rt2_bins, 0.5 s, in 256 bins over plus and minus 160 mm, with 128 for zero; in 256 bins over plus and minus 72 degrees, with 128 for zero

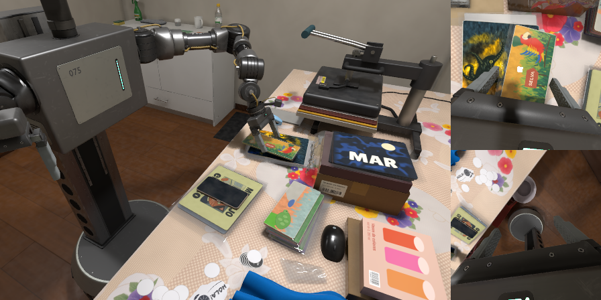R 329 -359 319, 0 0 -100, -58 -82 0, 110. L 572 328 56, 51 -6 -86, -10 -99 1, 105. Camera 790 -480 627, -36 71 -60, 89 46 0

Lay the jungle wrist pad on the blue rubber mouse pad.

0 128 128 128 128 128 128 0 140 159 108 127 128 146 23
